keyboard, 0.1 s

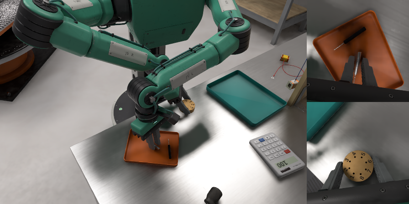R 127 667 649, 55 83 -8, -13 0 -99, 60. L 4 664 471, 15 98 -13, -68 1 -74, 16. Camera 684, 0 71 71, 100 0 0

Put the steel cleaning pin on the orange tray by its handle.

R> x8 L> r6 w1 z6
